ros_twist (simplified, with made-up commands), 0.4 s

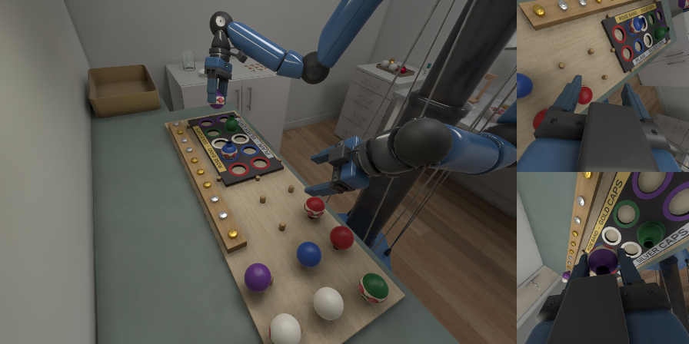R 423 -500 164, 35 31 -89, -83 -35 -44, 53. L 451 -64 156, 7 -66 -74, -77 -51 39, 75. Base. Camera 836 130 511, -53 -53 -66, -74 67 7

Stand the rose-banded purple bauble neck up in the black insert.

right_twist: {linear: {x: -0.023, y: -0.177, z: -0.062}, angular: {x: -0.60, y: 0.36, z: 0.07}}
right_gripper: {position: 0.047}
left_twist: {linear: {x: -0.021, y: 0.034, z: -0.054}, angular: {x: 0.61, y: -0.08, z: 0.05}}
left_gripper: {position: 0.075}
cmd_vel: {linear: {x: 0.000, y: 0.000}, angular: {z: 0.000}}
